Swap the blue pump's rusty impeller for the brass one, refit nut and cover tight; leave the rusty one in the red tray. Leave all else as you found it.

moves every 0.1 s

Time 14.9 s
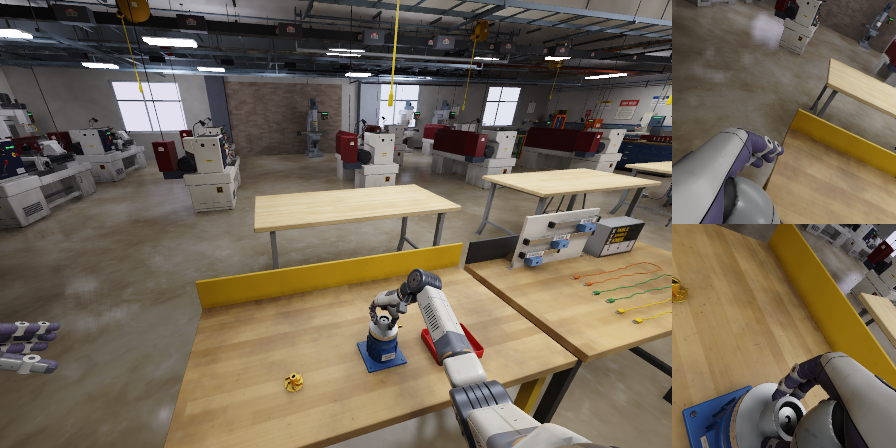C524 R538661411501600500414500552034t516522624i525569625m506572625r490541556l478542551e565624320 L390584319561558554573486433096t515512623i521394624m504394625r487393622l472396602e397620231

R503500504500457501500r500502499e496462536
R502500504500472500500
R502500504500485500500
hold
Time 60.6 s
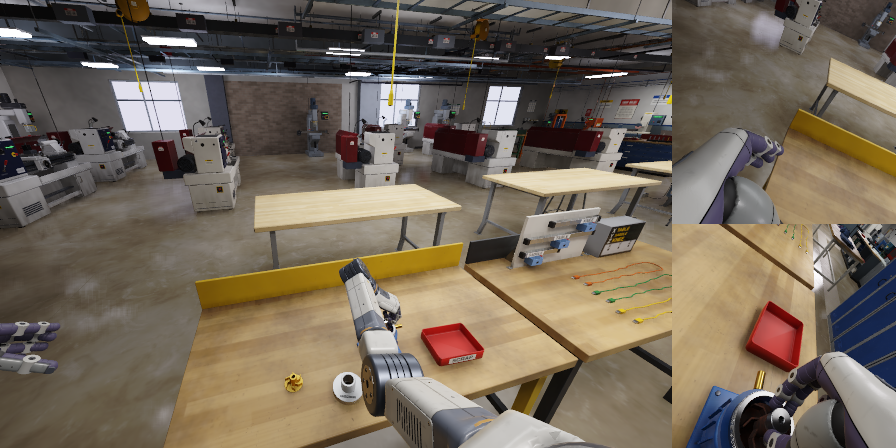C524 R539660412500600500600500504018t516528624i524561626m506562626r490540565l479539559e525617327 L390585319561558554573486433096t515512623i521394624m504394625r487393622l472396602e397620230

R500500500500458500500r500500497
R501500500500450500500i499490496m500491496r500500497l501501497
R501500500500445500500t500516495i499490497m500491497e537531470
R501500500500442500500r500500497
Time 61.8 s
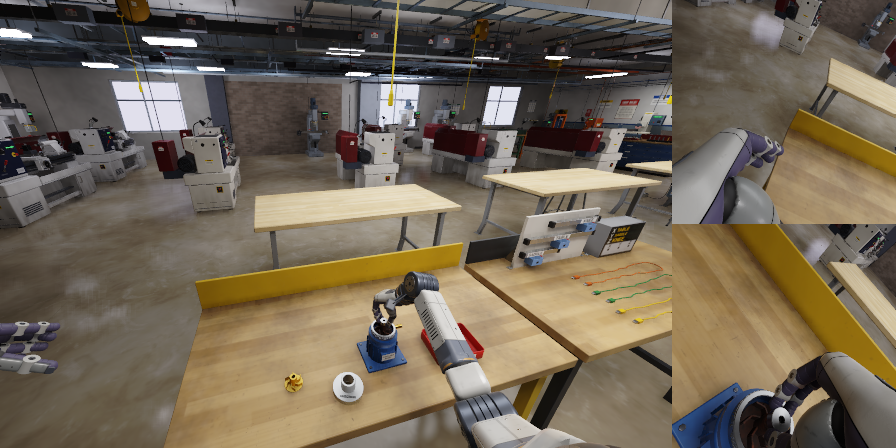C524 R538660412501600500430501572017t516529624i525560626m506562625r490541557l479541552e567625317 L390585319561558554573486433096t515512623i521394624m504394625r487393622l472396602e397620230

R502500501499444501500
R502500501500457501500r500502499
R502500501500472501500
R502500501499486501500
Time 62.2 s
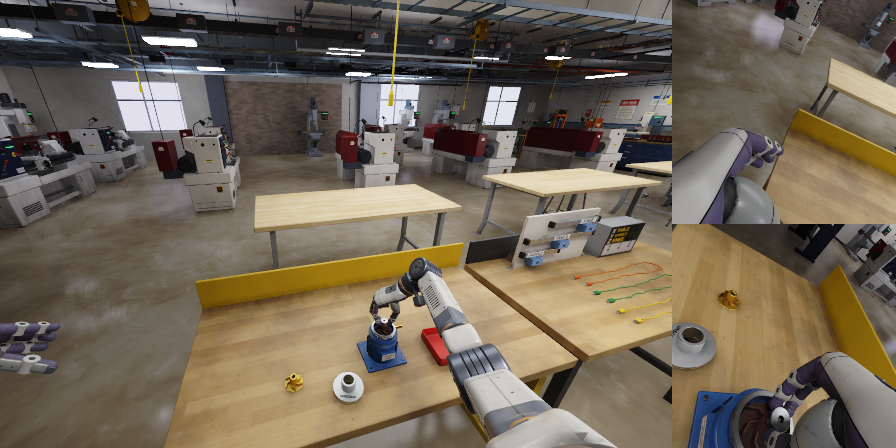C524 R538660412500600501402500518017t516529624i525560626m506561625r490543556l478541551e565612330 L390585319561558554573486433096t515512623i521394624m504394625r487393622l472396602e398620230

R502500501499495500500
R501500501499499500500
hold
hold
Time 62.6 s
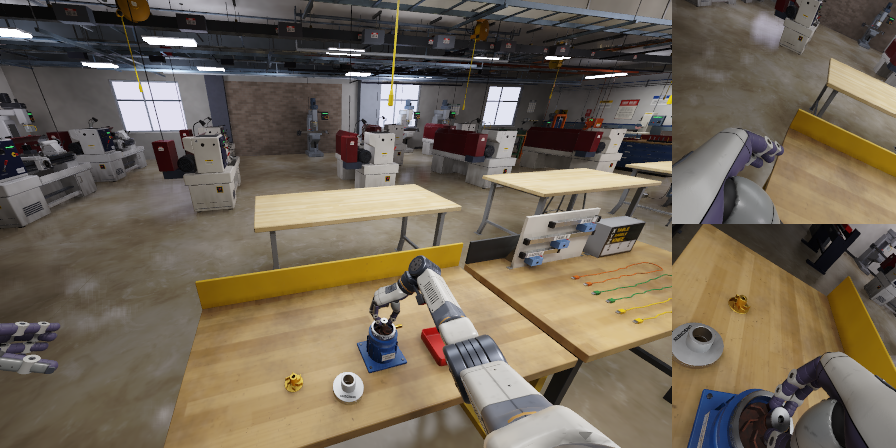C524 R538660412500600501401500513017t516529624i525561626m506561625r490543556l478541551e564610332 L390585319561558554573486433096t515512623i521394624m504394625r487393622l472396602e397620230

R501500501499503500500t499508498i499495499m500496499
R501500501499506500500t500501500i500500501m500499500
R501500501499512500500t500498500i500502500m500502500
R501500500500520500500t500496500i500504500m500504500
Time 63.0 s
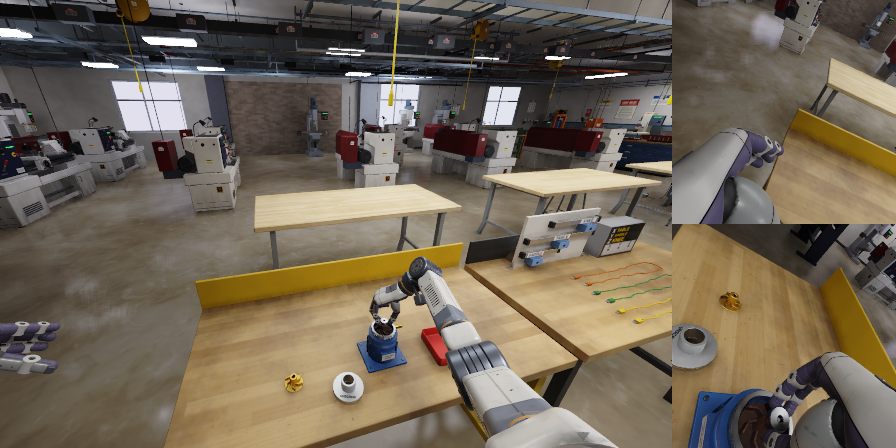C524 R538659412500600500403500524020t516527624i525562626m507563626r490543556l478541551e565612330 L390585319561558554573486433096t515512623i521394624m504394625r487393622l472396602e397620230

R501501500500531500500t500494500i500508499m500507500r500499502l500499501e508529474
R501500500500541500500t499495500i499508499m500506500r500496503l501497503
R500500500499550500500t499500500i499504499r500499505l500498505
R500500499500555500500r500499503l500499503e493531468
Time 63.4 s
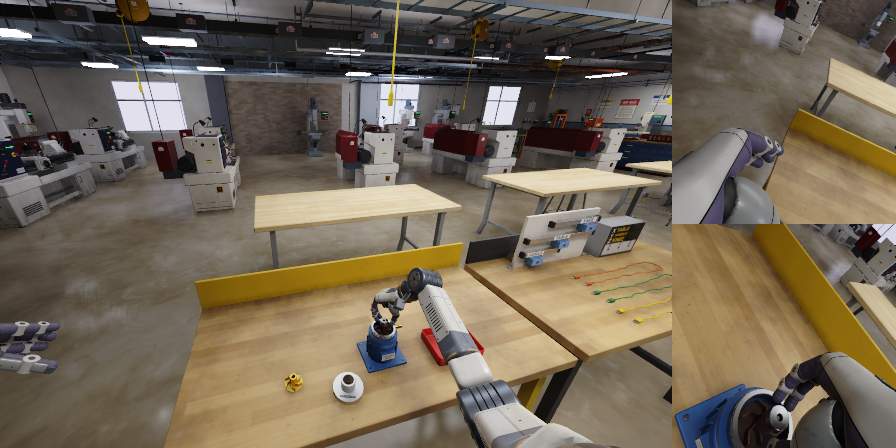C524 R539660412500600500432501573031t515523624i524570625m507569626r490541560l478539555e568624318 L390584319561558554573486433096t515512623i521394624m504394625r487393622l472396602e397620230

R499500499500559500500r500501505l500500502
R499500500500560500500l501500502
R499500501500560500500r500501503
R499500501500560499500m500499499r500500502
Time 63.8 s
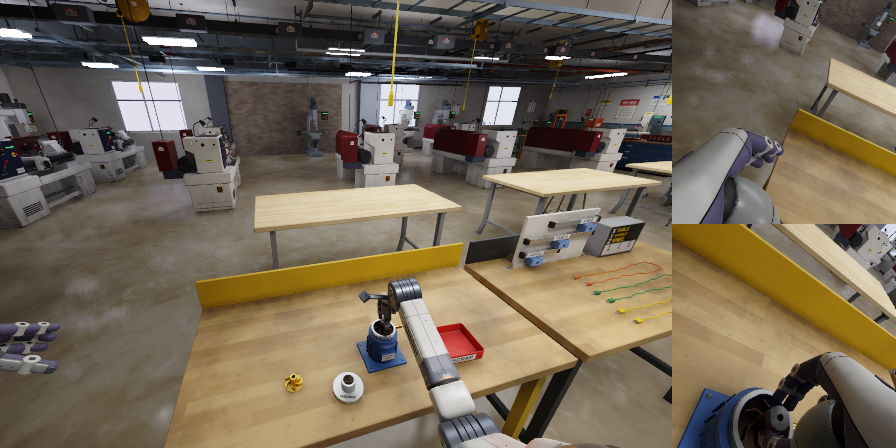C524 R539660412499600500507500600029t515525624i524569625m507569626r490541564l479539557e558633310 L390585319560558554573486433096t515512623i521394624m504394625r487393622l472396602e397620230

R499500501500560499500l500500502
R499500501500559499500
R499500500499560499500r500499501l500500502
R499500500499561499500
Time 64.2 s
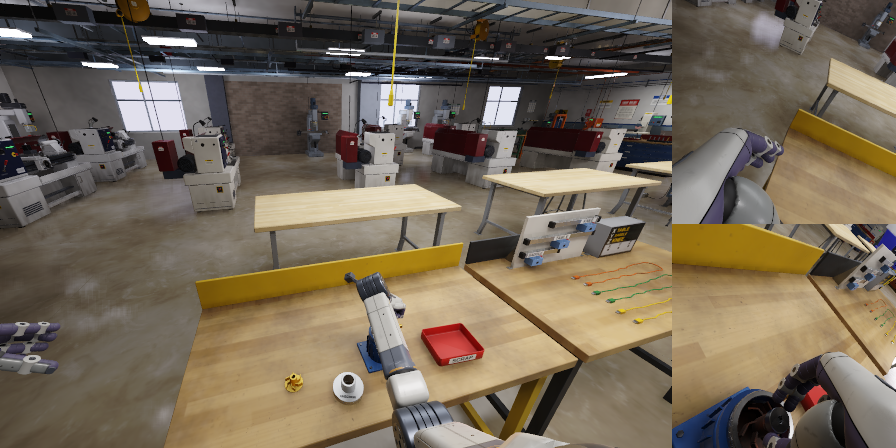C524 R539660412499600500578500563029t515525624i524569625m507568625r490541565l479539559e539632314 L390585319560559554573486433096t515512623i521394624m504394625r487393622l472396602e397620230

R498499501499560499500
R498499500499557499500
R498499500499545499500
R499499499499530500500
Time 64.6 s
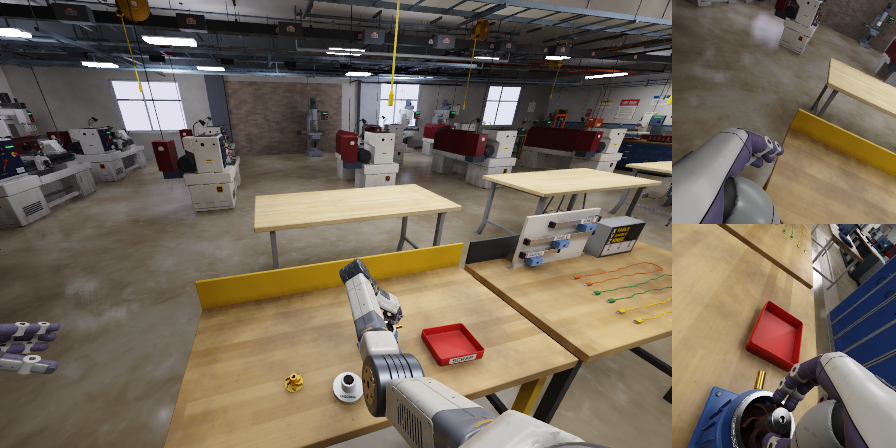C524 R539660412500600500600500499029t515525624i524569625m507568625r490540566l479539559e526616328 L390585319560558554573486433096t515512623i521394624m504394625r487393622l472396602e398620230

R500499499499515500500
hold
hold
hold
hold
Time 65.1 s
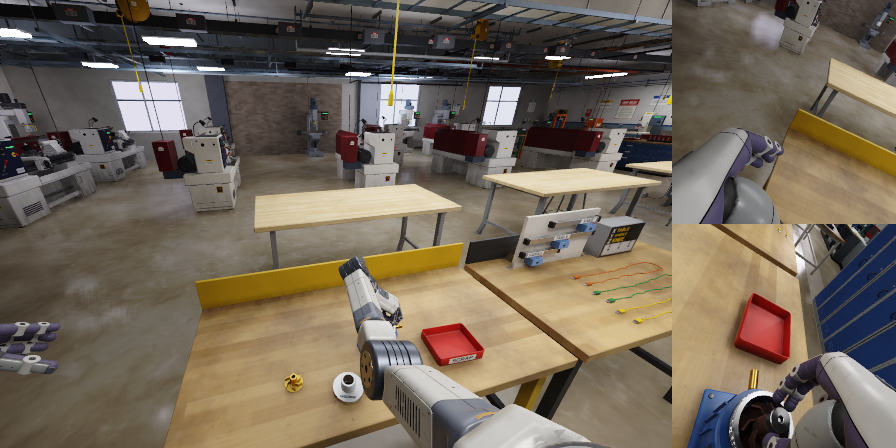C524 R539660411500600500600500490029t515525624i524569625m507568625r490540566l479539559e525611331 L390585319561558554573486433096t515512623i521394624m504394625r487393622l472396602e397620230

R500500501500499500500t500505500i500496500m500496500
hold
R500500500500499500500t500505500i500496500m500496500
R500500500500498500500t500499500i500496500m500496500
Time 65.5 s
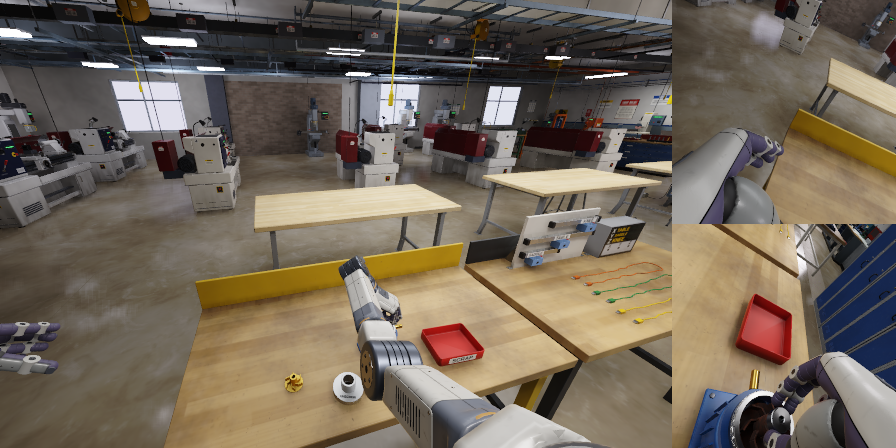C524 R539660412500600500600500491022t515528625i524565625m507565625r490540566l479539559e525611331 L390585319561558554573486433096t515512623i521394624m504394625r487393622l472396602e397620230

R500500500500496500500i500496500m500496500
R500500500500494500500i500496500m500501500
R500500500500487500500i500496500
R500501500500479500500t500501500i500495500
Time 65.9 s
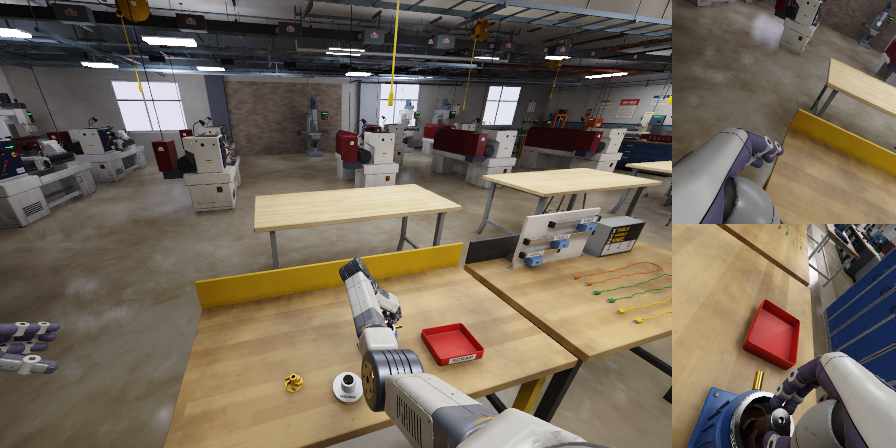C524 R539659412500600500600500504022t515526625i524561625m507565625r490540566l479539559e525614329 L390585319561558554573486433096t515512623i521394624m504394625r487393622l472396602e397620230

R500501499500468500500t500507498i499498499m500496499
R500500499500458500500t501512497i499498498m499494498r500500497l501500497
R500500499500449500500t501513497i499497498m499494498e530538467
R500500499500444500500t500512497i499494498m500495498r500500497
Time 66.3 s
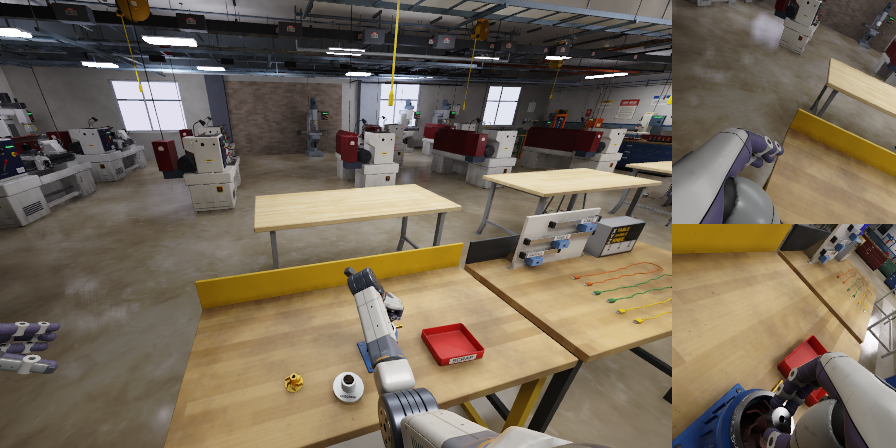C524 R539660412500600499580500560017t517530624i524562625m506562624r490540563l479539557e533628318 L390585319561558554573486433096t515512623i521394624m504394625r487393622l472396602e398620230

R501500500500442500500t499513496i499493498m500494498r500500497l501500497
R501499500500442501500t499514496i498491498m500493498
R501499500500443501500t499515496r500500497
R501500500501442501500r500500497l500500498e552497495
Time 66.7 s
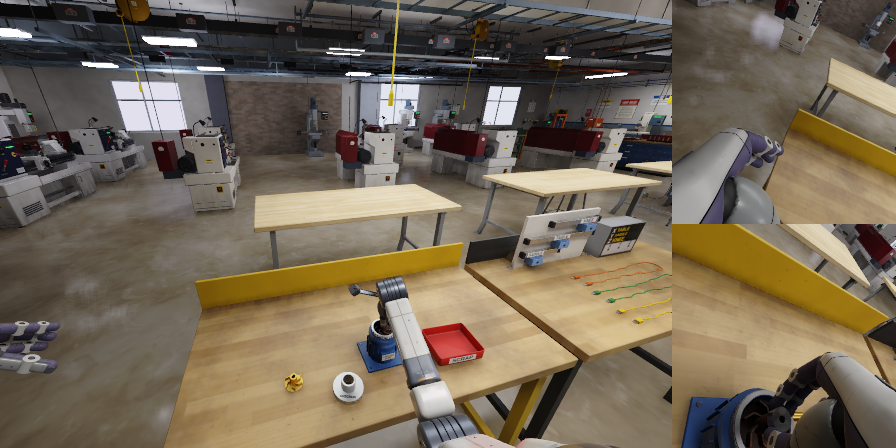C524 R538659411501600499513501599017t516530624i523561625m506562625r491540560l480539554e549634310 L390584319561558554573486433096t515512623i521394624m504394625r487393622l472396602e397620230

R502500500501441501500t498515496i499491497m500493497l500500498
R502500500500441501500
R502500501499443501500i499492497r499501498l500501499e530476520
R502500501499442501500
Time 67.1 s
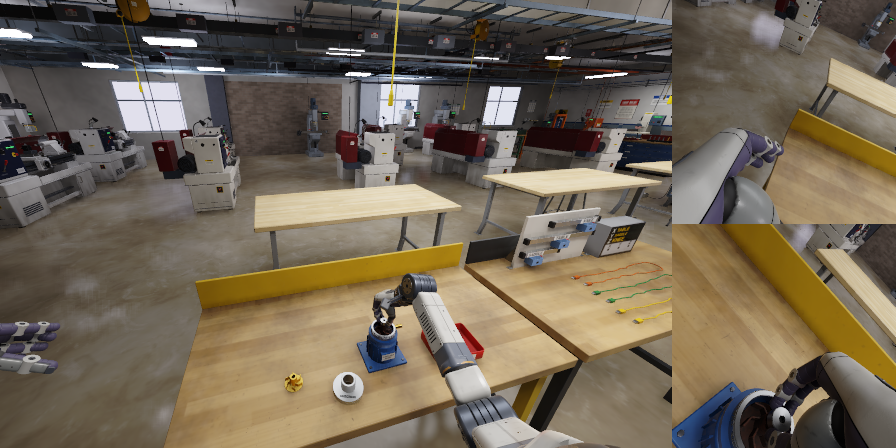C524 R538660411501600500446501584017t515530624i524561625m506562625r491540558l479539553e566628314 L390585319561558554573486433096t515512623i521394624m504394625r487393622l472396602e397620230

R502500501500442501500
R502499501500444501500r500501499l500501499
R502499501500456502500
R502499502499471501500
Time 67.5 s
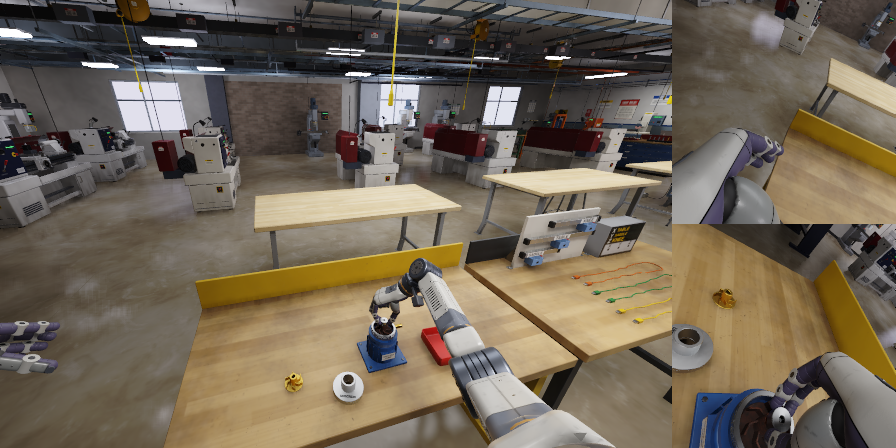C524 R538659411501600501403500526017t515530624i524561625m506562625r490541557l478541551e566614328 L390584319560558554573486433096t515512623i521394624m504394625r487393622l472396602e397620230

R501499502499486501500t499515495r500502499l500501499
R501499501500495500500
hold
hold
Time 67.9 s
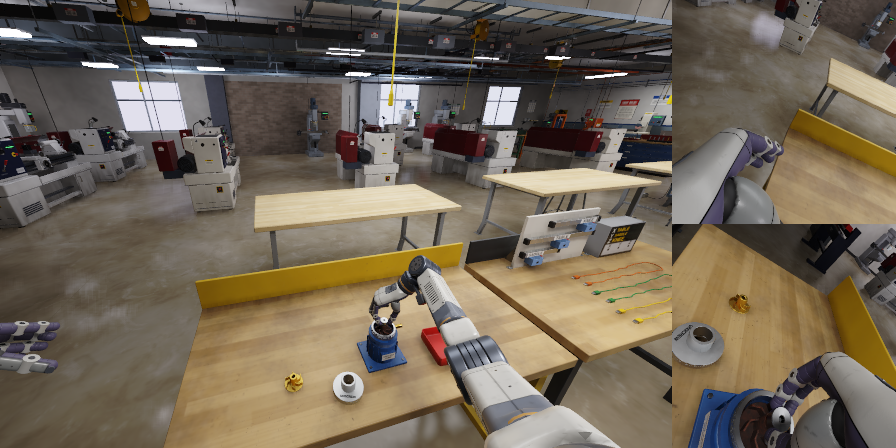C524 R538659411500600501401500513017t516530624i524561625m506562625r490543556l478542551e565610331 L390584319561558554573486433096t515512623i521394624m504394625r487393622l472396602e397620230

hold
R501499502499502500500t499507498i499496499m500496499
R501499502499506500500t500500501i500499500m500499500
R501499501500513500500t500498500i500502500m500502500
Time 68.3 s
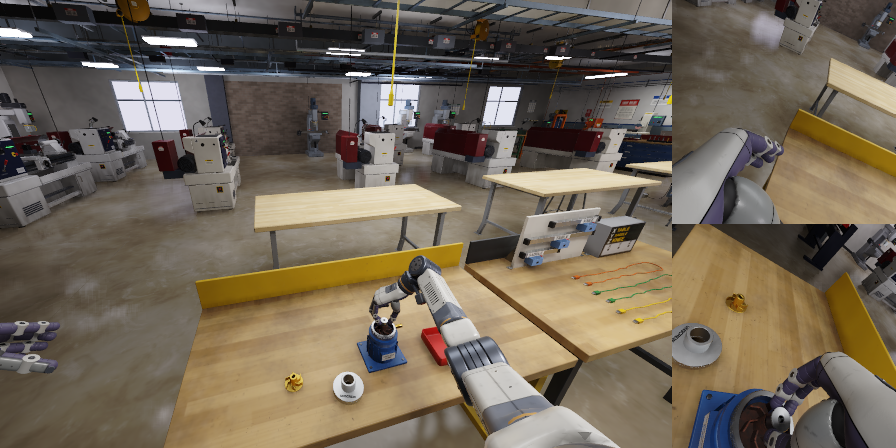C524 R539659412500600500402500518019t516528625i524562625m507563625r490543556l478542551e565611331 L390584319561558554573486433096t515512623i521394624m504394625r487393622l472396602e397620230

R501500501500520500500t500496500i500504500m500504500
R501501501500531500500i500504500m500505500
R501501500500541500500m500503500e506531470
R500500499500550500500i500503500r500499501l500500501
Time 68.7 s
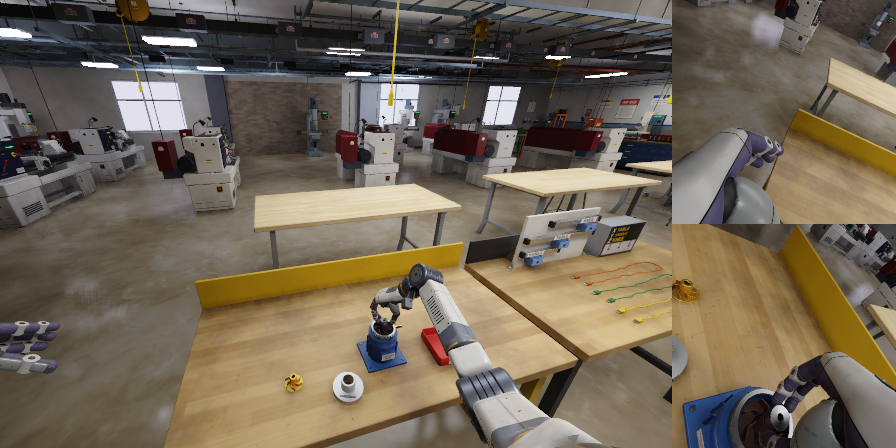C524 R539660412501600500420501560027t516525624i524566625m507567625r490543556l478542551e568620322 L390584319561558554573486433096t515512623i521394624m504394625r487393622l472396602e397620230

R500499499500556501500m500501500r500498504l500499503
R499500500500558501500l501497504e482528474
R499500501500559500500t499500500m500501500r500499507l500499504
R499500501500560499500i500501500r500499505l500499502
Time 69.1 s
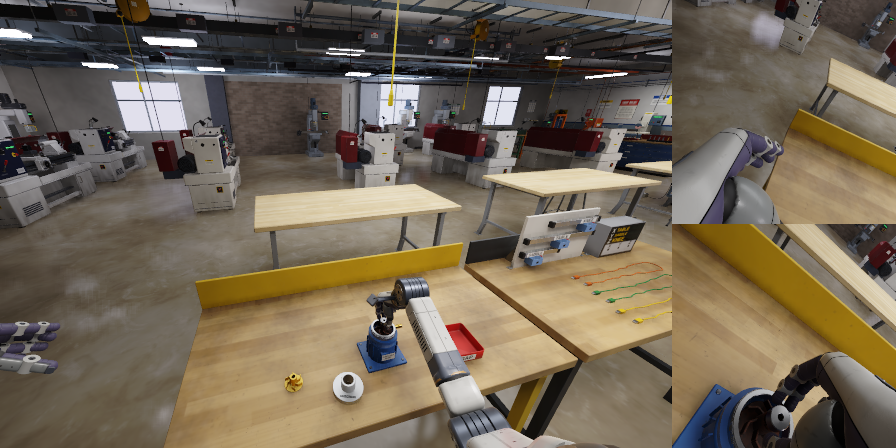C524 R539659412500600500486500599028t515525624i524568625m507568625r490541562l478540555e563631311 L390585319560558554573486433096t515512623i521394624m504394625r487393622l472396602e397620230

R499500501500561499500r500499504l500500502
R499500500500561499500r500500502
R499500500500560499500r500500502l501500502
R499499501500559499500
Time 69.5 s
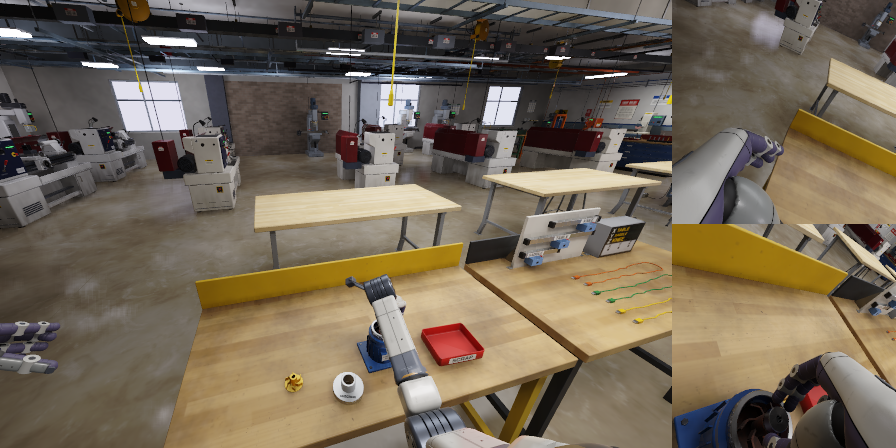C524 R539659412499600501563500578029t515525624i524569625m507568625r490540565l478539557e544633312 L390585319560558554573486433096t515512623i521394624m504394625r487393622l472396602e397620230

R498500501499559499500l500500502
R498500501499560499500l500500502
R498500500499557499500
R499499499499545499500
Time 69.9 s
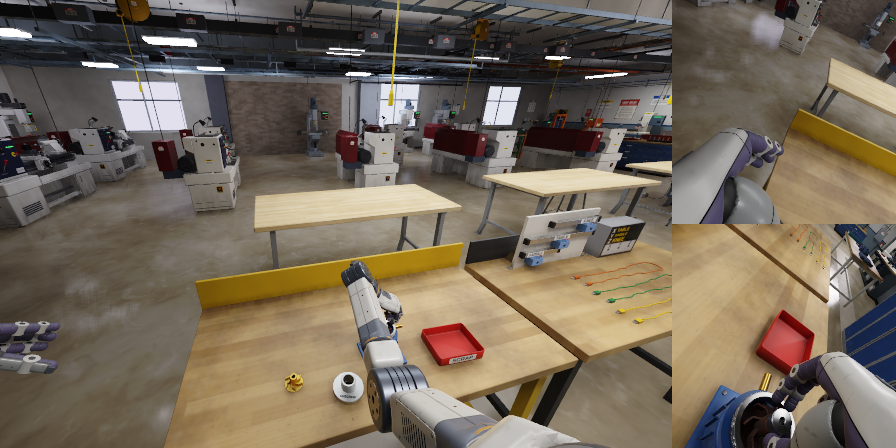C524 R539660412500600501600500509029t515525624i524569625m507568625r490540566l478539559e528620325 L390585319560559554573486433096t515512623i521394624m504394625r487393622l472396602e398620230

R499498499499529500500
R500499499499514500500
hold
hold
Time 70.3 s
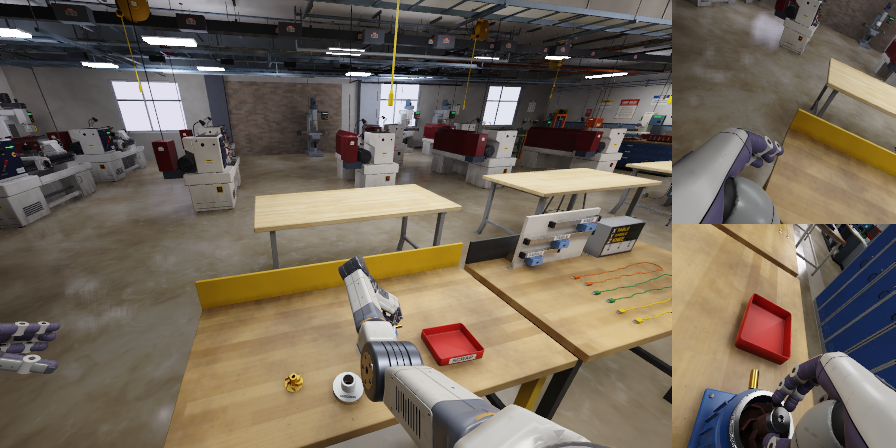C524 R539659411500600500600500491029t515525624i524569625m507568625r490540566l478539559e525611331 L390585319560558554573486433096t515512623i521394624m504394625r487393622l472396602e397620230

R500499501500500500500
hold
hold
Rt500505500i499495500m500495500
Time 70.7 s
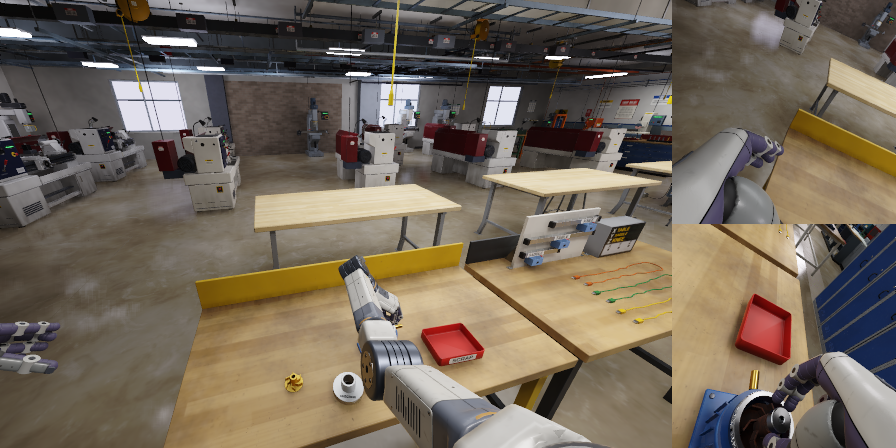C524 R539659412500600500600500491029t515525624i524569625m507568625r490540566l478539559e525611331 L390585319561558554573486433096t515512623i521394624m504394625r487393622l472396602e397620230

hold
R500500500500499500500t500505500i500495500
R500500500500498500500t500499500i500495500m500495500
R500501500500496500500t500499500i500495500m499500500
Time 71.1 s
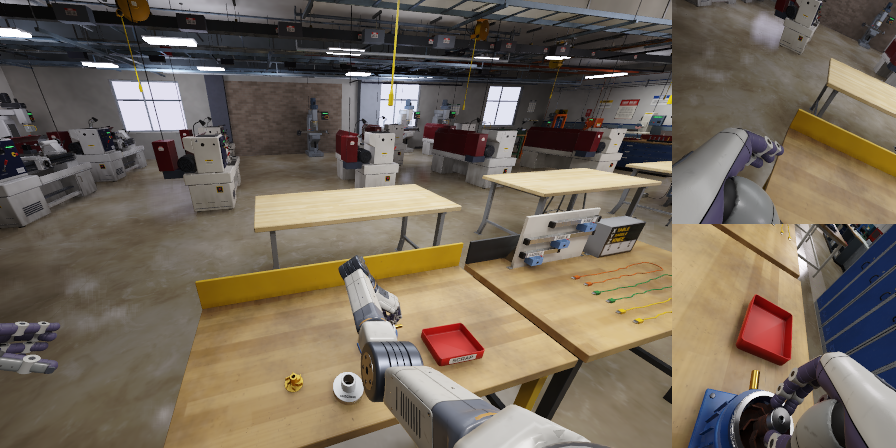C524 R539659412500600500600500492020t515528625i524563626m507564625r490540566l478539559e525611331 L390585319561558554573486433096t515512623i521394624m504394625r487393622l472396602e397620230

R500501500500494500500i500494500
R500501500500487500500t500505499i500498499m500498499
R499500500500479500500t501512497i499496498m500495498r500500498l501500499
R499500499500468500500m500494498r500500497l501500497
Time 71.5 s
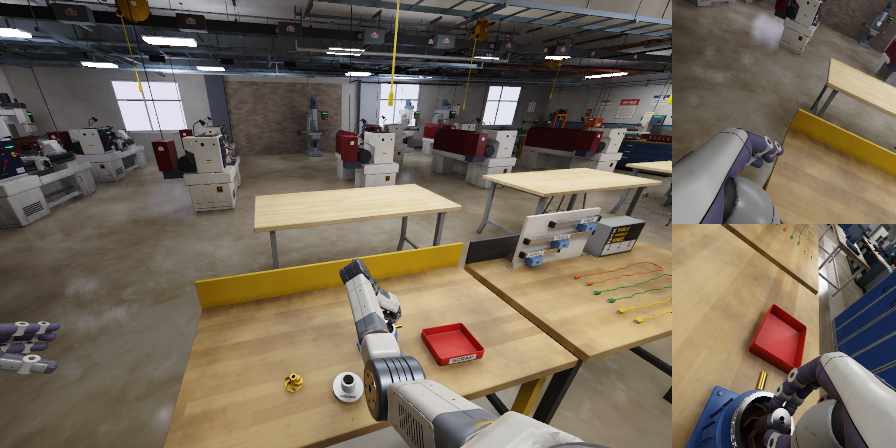C524 R539659412500600500599500514018t516529624i524561625m506563625r490540565l479539559e526617327 L390585319561558554573486433096t515512623i521394624m504394625r487393622l472396602e397620230

R500500499500458500500t500509498m500496499
R501500499500449500500t500510498i499495499m500495499r500500497e532536468
R501500499500444500500t499512497i499494498m500494498r500500497l500500498
R501500499500442500500t499513496i499493498m500493497l500500498
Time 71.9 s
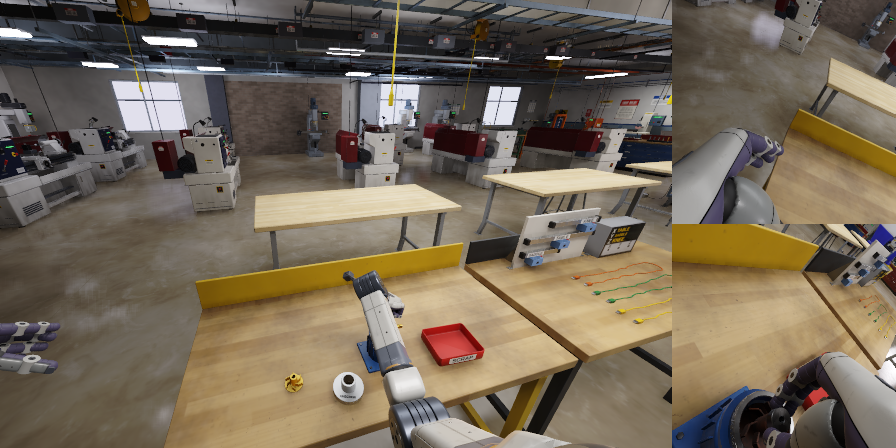C524 R538659412500600500566500575017t517530624i524561625m506562625r490540561l479540555e537631315 L390585319561558554573486433096t515512623i521394624m504394625r487393622l472396602e397620230

R501500500500442500500t498515495i499492497m500493497r500500497l500501498
R501500500500442501500t498516495m500492497l500501498
R502500500500442501500r500501497l500501498
R502500500500442501500l500501498
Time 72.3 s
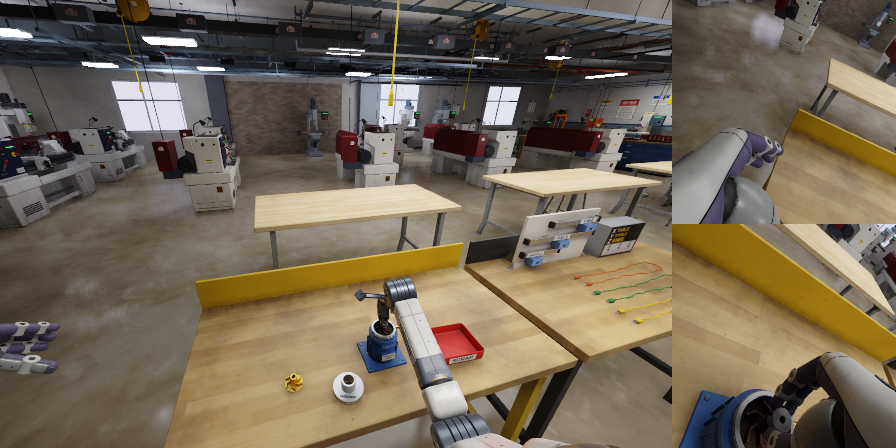C524 R538660412501600500493501600017t516530624i524560625m506562625r491541558l479541553e555634310 L390585319561558554573486433096t515512623i521394624m504394625r487393622l472396602e398620230

R502500500500442501500l500501498
R502500500500441501500r499501499
R502500501500442501500
R502500501499442501500
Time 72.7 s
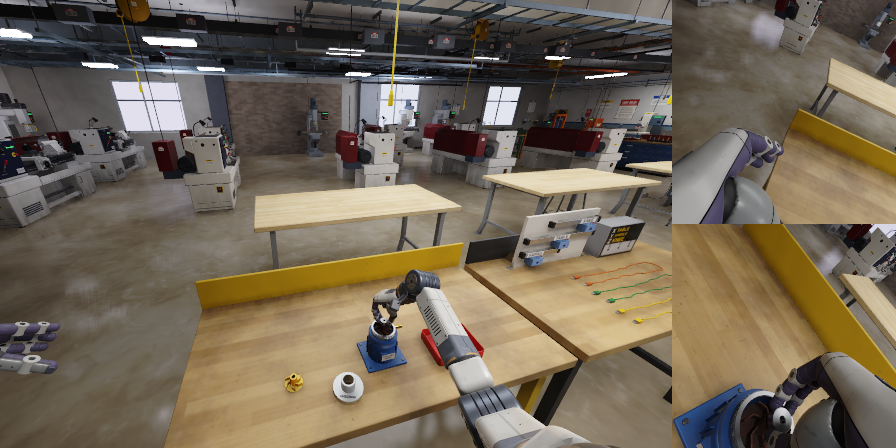C524 R538660411502600500423501564016t516530624i524560625m506562625r490541557l478542551e568625317 L390585319561558554573486433096t515512623i521394624m504394625r487393622l472396602e397620230

R502499502499444501500r500501499
R502499502499456502500
R502499502500471502500
R502500501500486501500
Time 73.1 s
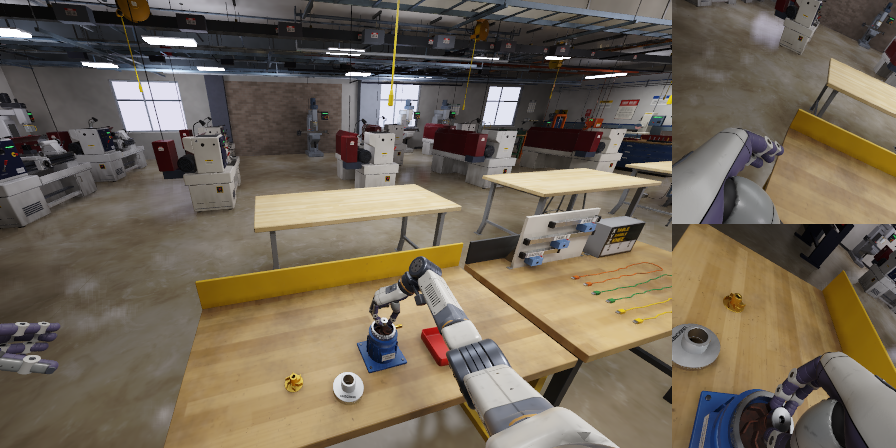C524 R538659411500600501401500515017t517530624i524560625m506562625r490542556l478542551e566611330 L390585319561558554573486433096t515512623i521394624m504394625r487393622l472396602e398620230

R501500501500495500500
hold
R501500502
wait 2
R500501501500500500500t497516495m500491496r500501500
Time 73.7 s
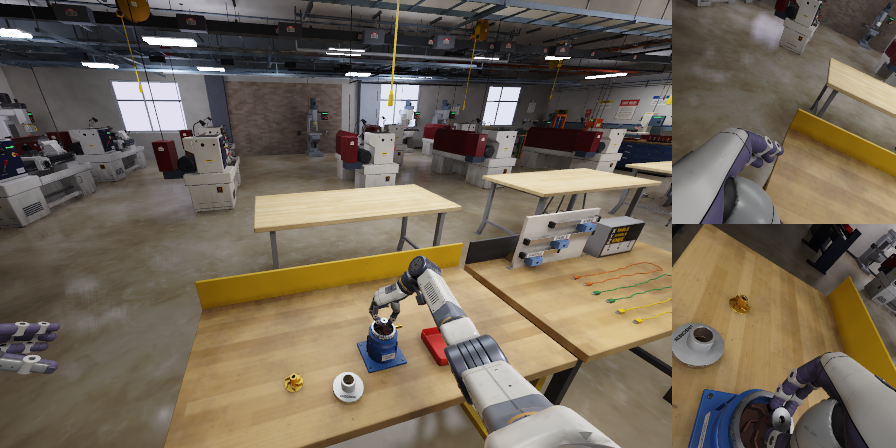C524 R538659411500600501401500513017t516530624i524560625m506562625r490542556l478542551e565610331 L390585319561558554573486433096t515512623i521394624m504394625r487393622l472396602e397620230

hold
hold
R500500501
R501500501499502500500t498510497i499496499m499495498
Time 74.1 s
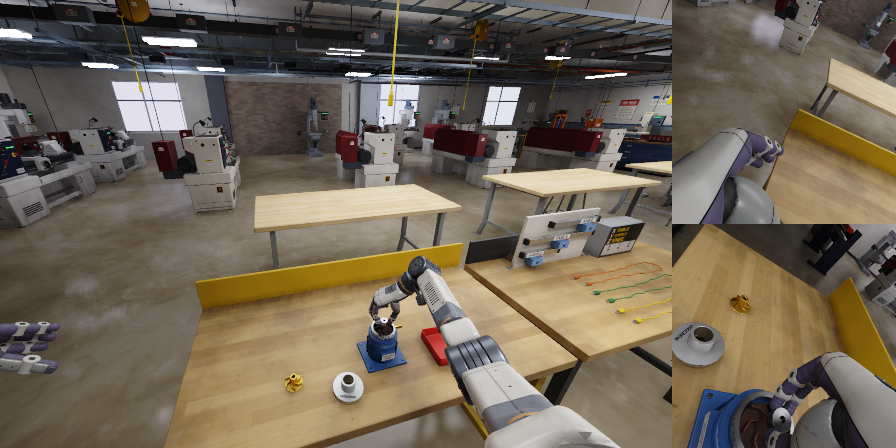C524 R538660411500600502401500512017t516529624i524560625m507562625r490543556l478542551e565610331 L390585319561558554573486433096t515512623i521394624m504394625r487393622l472396602e397620230

R501500502499504500500t500502500i500499500m500499500
R502499502499508500500t500498500i500502500m500502500
R501500502499515500500t500496500i500504500m500504500
R501500502499524500500t500496500i500505500m500504500
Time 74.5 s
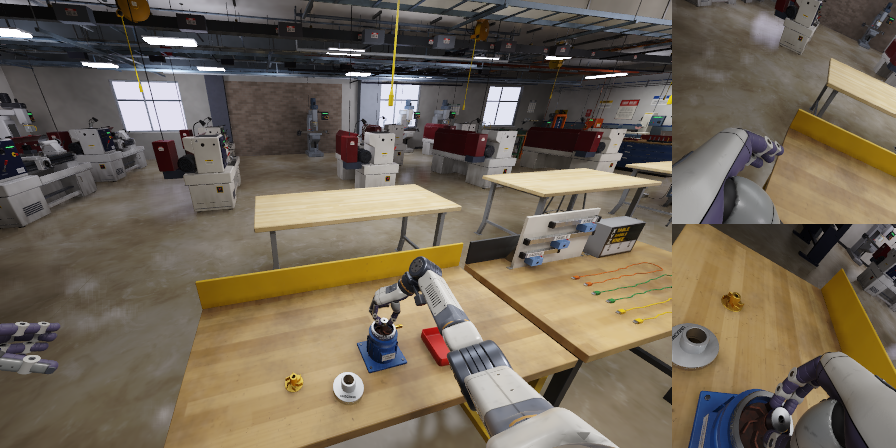C524 R539659412500600501403500523022t516527624i525563625m507565625r490543556l478542551e567612329 L390585319561558554573486433096t515512623i521394624m504394625r487393622l472396602e398620230

R501501501499534500500t500497500i500503500m500503500
R501500499500543500500t500499500i500503500m500502500r500499502l500499501
R500500499501551500500i499503500m500502500r500500504l500499504
R499499499501557500500r500499504l500499503e493531469
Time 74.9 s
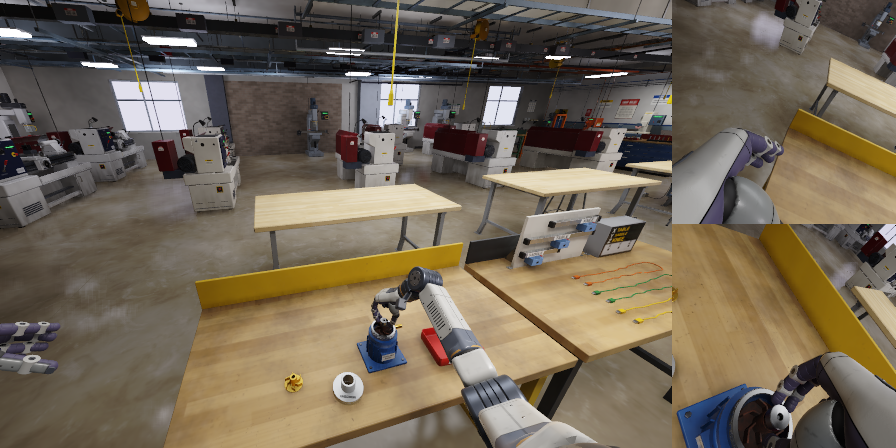C524 R539660412501600500429501571028t516524624i524567625m507568625r490542558l478541552e570623318 L390585319561558554573486433096t515512623i521394624m504394625r487393622l472396602e397620230

R499500500500560501500l501499505
R499500501500560500500r500497504l501499504
R499500501500559500500t499500500r500498504l501499504
R499500501500560499500
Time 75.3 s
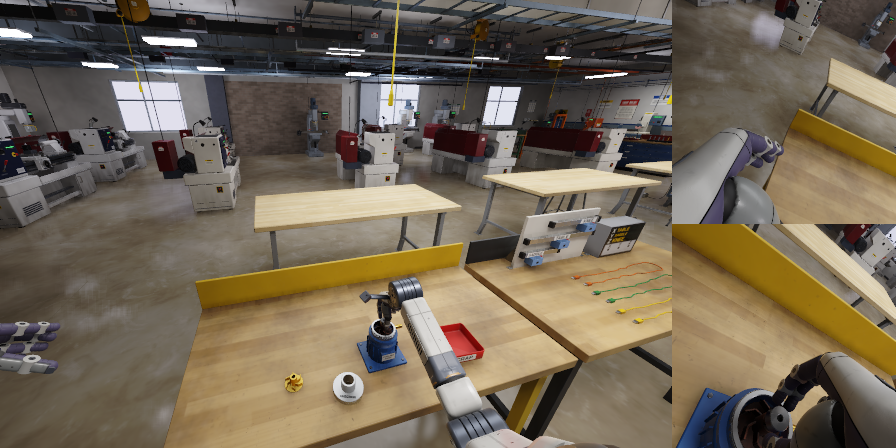C524 R539659412500600500503500600029t516524624i524568625m507569625r490540563l479539558e560633310 L390585319560559554573486433096t515512623i521394624m504394625r487393622l472396602e397620230

R499500500500559499500r500500502l500500502
R499500500499559499500r500500502
R499500500499560499500
R499500501499560499500
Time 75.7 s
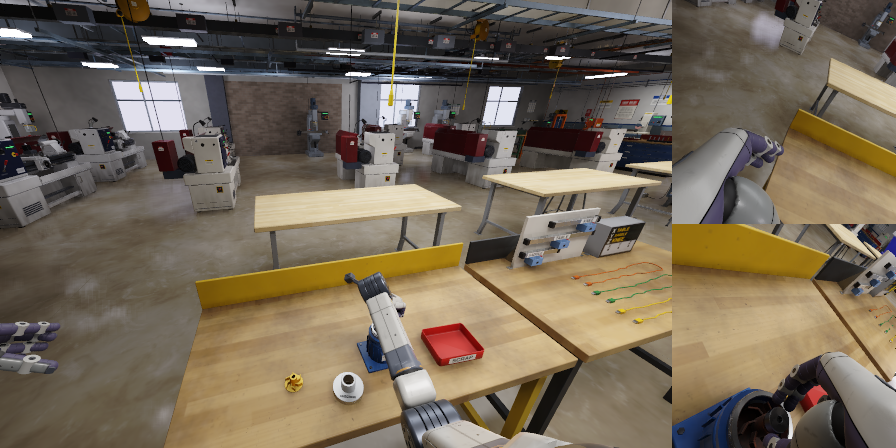C524 R539659412499600500575501566029t515524624i524568625m507569625r490540566l479539560e540630316 L390585319560559554573486433096t515512623i521394624m504394625r487393622l472396602e397620230

R499500501499560499500
R498499500499554499500
R498498499499541499500
R499499499499524500500
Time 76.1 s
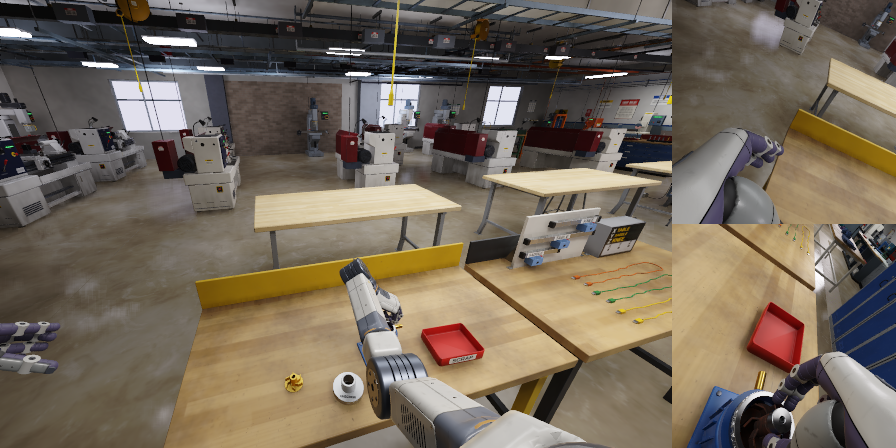C524 R539659412500600500600500500029t515524624i524568625m507569625r490540566l479539560e527615329 L390585319560559554573486433096t515512623i521394624m504394625r487393622l472396602e398620230

R500499499499511500500
hold
R500500500
R500500500500500500500
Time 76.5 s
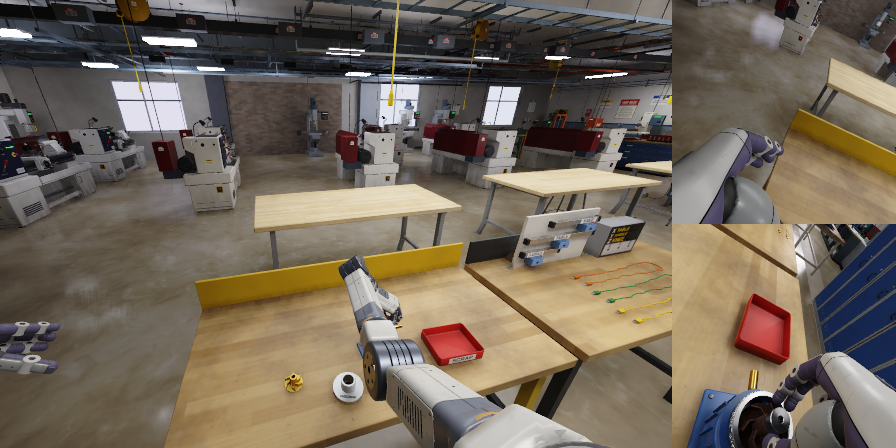C524 R539659412500600500600500490029t515524624i524568625m507569625r490540566l479539560e526611332 L390585319560558554573486433096t515512623i521394624m504394625r487393622l472396602e397620230

Rt500504500i500497500m500496500
Rt500505500i500496500m500495500
R500500500500499500500t500505500i500496500m500495500
Rt501500500i500495500m500495500
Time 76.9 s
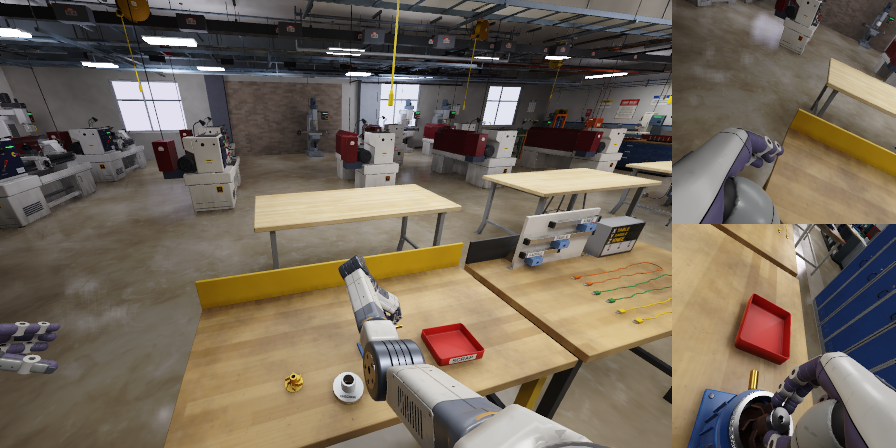C524 R539659412500600500600500491022t515527625i524565625m507564625r490540566l479539560e526611331 L390585319561558554573486433096t515512623i521394624m504394625r487393622l472396602e397620230

R500500500500498500500t500499500i500495500m500495500
R500500500500497500500i500495500m500499500
R500501500500494500500t500505499i500499500m499498499
R499501500500488500500t501512497i499498499m499496498r500501498l500500498
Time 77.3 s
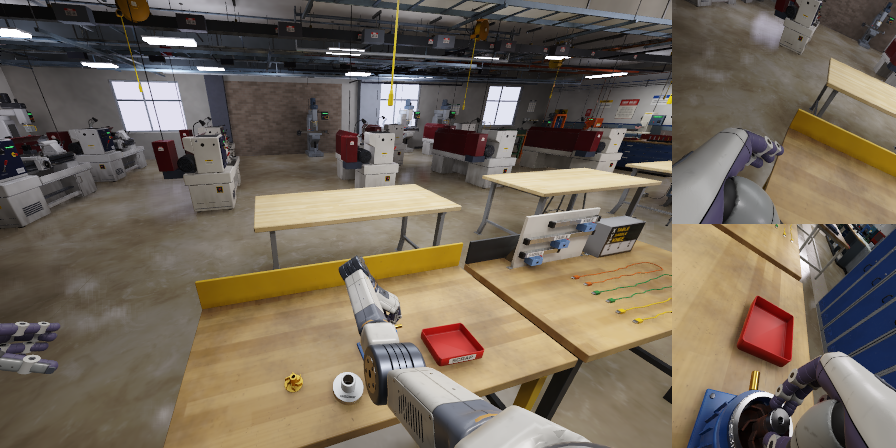C524 R539659412500600500600500495020t515526625i524561626m507562626r490540566l479539560e526613330 L390585319560558554573486433096t515512623i521394624m504394625r487393622l472396602e397620230

R499500500500481500500t501515496i499497498m499494497r500500497
R500500500500471500500t501513497i499495498l501500497
R501500500500460500500i499494498m500494498r500500497
R501500500500451500500t499511497r500500497l501501497
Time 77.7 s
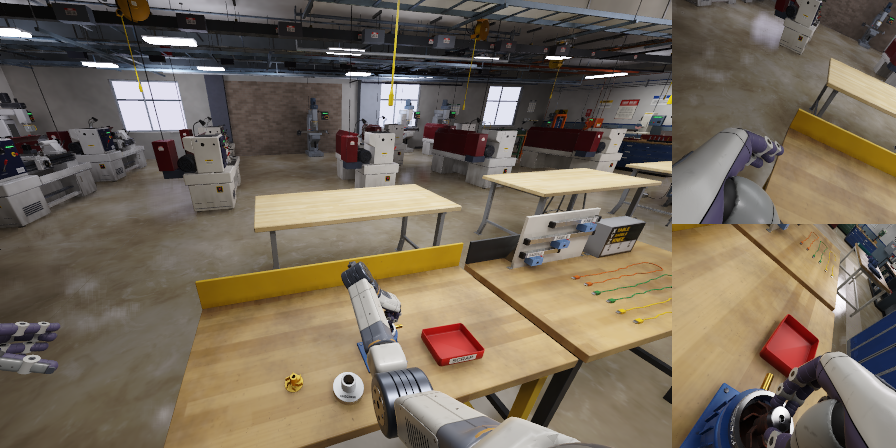C524 R539659412500600499594500533017t516530624i523562625m506562625r490540563l479539557e531624322 L390585319561558554573486433096t515512623i521394624m504394625r487393622l472396602e398620230

R501500500500446500500t499512497i499494498m500494498r500500497e540531470
R501500500500442500500t499514496i499493498m500493497r500500497l500500498
R501500500500441501500t499516496i499492498m500492497r500500497l500500498
R501500500500442501500t499516495l500500498
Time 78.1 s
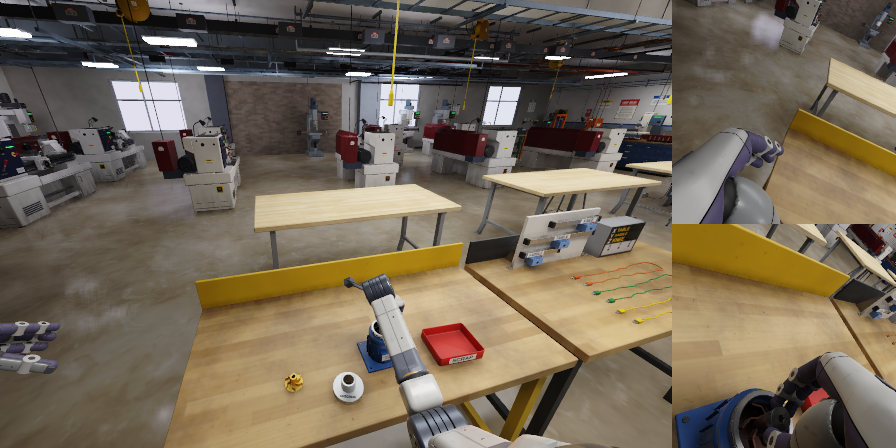C524 R539659411501600499554500584017t516530624i524562625m506561625r491540560l479540554e548633312 L390585319561558554573486433096t515512623i521394624m504394625r487393622l472396602e397620230

R501500500500442501500r500501498l500501498
R501500500500442501500t498516495l500501498
R501500501500442501500
R501500501500442501500r499501499l500501499
